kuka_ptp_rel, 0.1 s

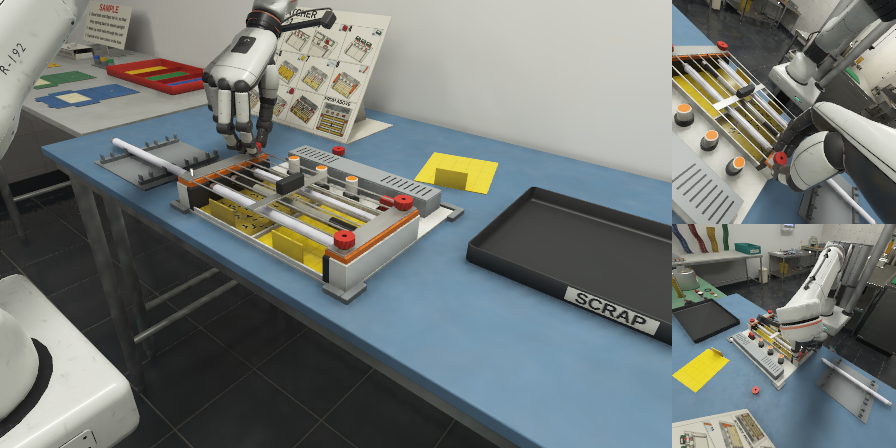R joints -18 46 57 -59 150 123, 593 160 82, -1 0 -100, -98 -21 1, 21, tips 21 45 176, 33 87 178, 9 88 177, -14 57 92, -30 56 83. Torso joints 416. Base. Camera 69 -472 380, 67 55 -50, 64 -77 1

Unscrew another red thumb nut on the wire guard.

PTP_REL {A1 -0.45, A2 -0.15, A3 0.26, A4 -1.19, A5 -0.04, A6 -1.89}
GRIP(4.4)
SET_thumb({thumb_x 0.1, thumb_y 1.2, thumb_z -0.2})
SET_ring({ring_x 0.0, ring_y 0.0, ring_z -1.1})
SET_little({little_x 0.0, little_y 0.8, little_z -1.0})
